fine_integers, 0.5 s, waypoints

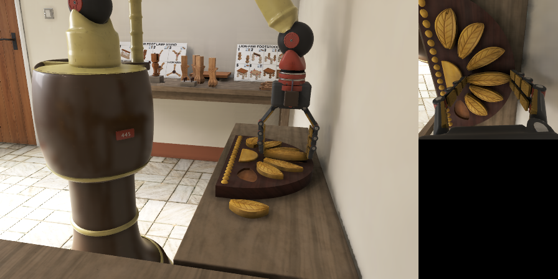R 620 237 814, 0 1 -100, 80 60 0, 108. Camera 1071 -457 1103, -70 65 -31, 68 74 2
62004,23660,81444,-13962,-28097,-101,10769

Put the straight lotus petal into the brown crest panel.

61962,23696,80185,-13970,-28102,-113,9841
